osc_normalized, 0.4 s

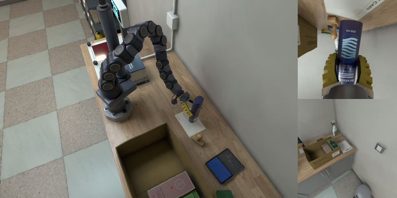R 346 237 1035, 94 -5 -33, 5 100 -1, 47. Camera 555 -211 1817, -44 35 -83, 68 73 -5

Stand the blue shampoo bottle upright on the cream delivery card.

[0.002, -0.001, -0.051, 0.000, 0.000, 0.000, 0.16]
